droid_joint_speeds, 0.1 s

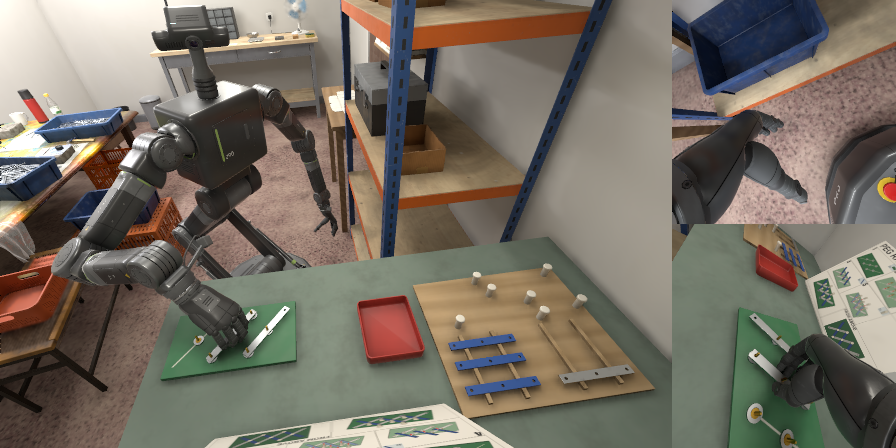R joints 10 63 8 108 64 -73 5, 452 -440 869, 0 0 -100, 99 14 0, 16, tips 16 31 125, 21 63 126, 4 60 125, -12 57 122, -28 57 110. L joints -1 42 -61 48 56 -7 65, 102 400 347, -26 -48 -84, -57 -62 53, 96, tips 15 12 123, 21 -106 124, 4 -106 125, -13 -107 122, -28 -104 102. Torso joints 239. Base. Camera 868 -614 1472, -43 63 -65, 86 51 -6

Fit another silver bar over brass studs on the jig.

[0.00, 0.00, 0.00, 0.00, 0.00, 0.00, 0.00, 0.77, -0.001, -0.013, 0.000, 0.000, 0.012, -0.001, 0.000, 0.024, -0.001, 0.000, 0.039, 0.000, 0.000, 0.038, 0.000, 0.00, 0.00, 0.00, 0.00, 0.00, 0.00, 0.00, 0.00, 0.000, 0.000, 0.000, 0.000, 0.000, 0.000, 0.000, 0.000, 0.000, 0.000, 0.000, 0.000, 0.000, 0.000, 0.000, 0.000, 0.000, 0.000, 0.00]
